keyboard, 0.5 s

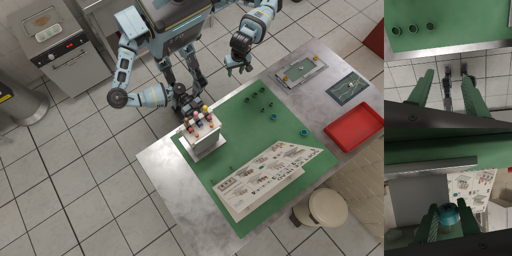R -3 1102 483, 64 21 -74, 74 11 67, 31. L 152 964 676, 0 100 0, -97 0 -25, 45. Base. Camera 1180, -6 93 38, 100 6 0

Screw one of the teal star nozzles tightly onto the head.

R> a17 r17 s64 k6 e18 l10 x31
